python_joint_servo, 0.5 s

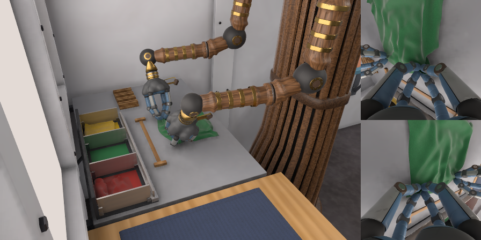R joints -13 2 28 84 30 -95 -62, 528 -197 23, -2 53 -84, 68 63 38, 7, tips 0 -13 179, 14 0 179, 0 13 179, -16 1 179. L joints -65 -2 51 87 33 -78 -33, 519 -7 22, 2 -53 -85, -73 57 -38, 6, tips 0 11 179, 14 0 179, 0 -15 179, -15 -2 179. Torso joints 604. Base. Camera 867 998 794, -29 -79 -54, -94 35 -2
right.servo_j([-0.230, 0.038, 0.480, 1.460, 0.523, -1.658, -1.082])
right.gripper.move(0.007)
right.move_thumb(0.000, -0.013, 0.179)
right.move_index(0.014, 0.000, 0.179)
right.move_middle(0.000, 0.013, 0.179)
right.move_ring(-0.016, 0.001, 0.179)
left.servo_j([-1.142, -0.028, 0.893, 1.515, 0.572, -1.356, -0.580])
left.gripper.move(0.006)
left.move_thumb(0.000, 0.011, 0.179)
left.move_index(0.014, 0.000, 0.179)
left.move_middle(0.000, -0.015, 0.179)
left.move_ring(-0.015, -0.002, 0.179)
torso.move(0.604)
base.move(0.000, 0.000, 0.000)

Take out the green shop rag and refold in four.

right.servo_j([-0.228, 0.042, 0.482, 1.453, 0.519, -1.656, -1.086])
right.gripper.move(0.000)
right.move_thumb(0.000, -0.010, 0.179)
right.move_index(0.005, 0.000, 0.180)
right.move_middle(0.000, 0.002, 0.180)
right.move_ring(-0.013, 0.000, 0.179)
left.servo_j([-1.140, -0.027, 0.895, 1.511, 0.571, -1.356, -0.584])
left.gripper.move(0.000)
left.move_thumb(0.000, 0.008, 0.179)
left.move_index(0.004, 0.000, 0.180)
left.move_middle(0.000, -0.005, 0.180)
left.move_ring(-0.014, 0.000, 0.179)
